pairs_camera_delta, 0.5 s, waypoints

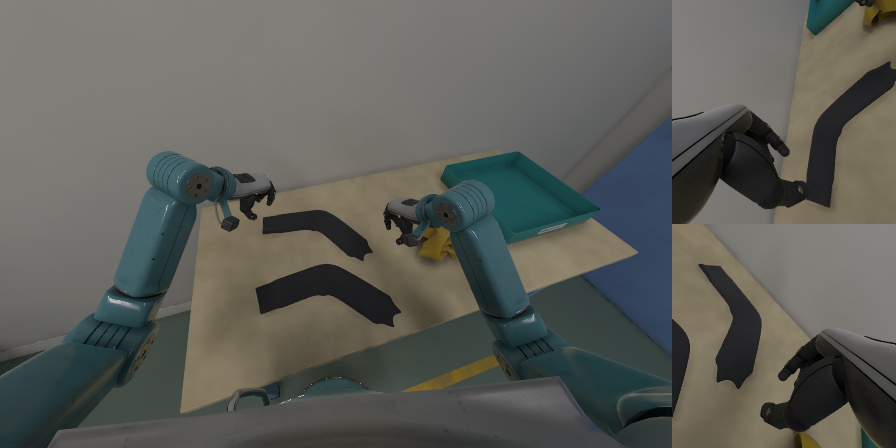R 148 22 572, -1 63 78, -39 -72 58, 20, tips 15 22 124, 15 71 125, 6 43 74. L -186 -40 560, -10 48 87, -58 68 -45, 23, tips 15 -19 124, 15 -72 125, 6 -43 74. Base. Head -5 51. Camera 1413, 0 -64 -77

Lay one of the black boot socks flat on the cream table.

R: position x=-58 y=-29 z=+28 rotation rx=+0.6 ry=-10.1 rz=-11.6 grip=+3 thumb thumb_x=+0 thumb_y=-2 thumb_z=+1 index index_x=+0 index_y=+2 index_z=+1 middle middle_x=+0 middle_y=+0 middle_z=+1 | L: position x=-41 y=-58 z=+75 rotation rx=+7.5 ry=+15.5 rz=+30.9 thumb thumb_x=-1 thumb_y=-1 thumb_z=+0 index index_x=+0 index_y=-1 index_z=+1 middle middle_x=+0 middle_y=+0 middle_z=+0 | base forward=+0 left=+0 turn_left=+0.0
